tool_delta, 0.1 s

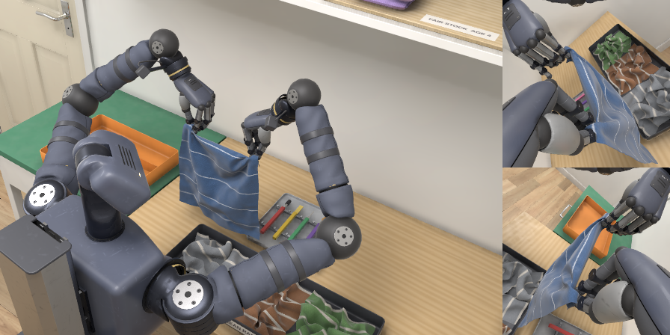R 49 818 1079, 0 100 0, -83 0 55, 0, tips 15 40 124, 22 51 126, 6 44 124, -12 47 122, -28 88 110. L -106 818 1182, 0 100 0, -83 0 56, 0, tips 16 -38 125, 22 -51 126, 5 -50 127, -12 -47 122, -28 -49 109. Camera 1183, 3 62 78, 100 -5 0

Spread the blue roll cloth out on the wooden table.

R497531502499497500501t504533484i496479490m499494496r500500500l500501500 L496531501500498500500t504464482i497521489m500512493r500500500l500499500
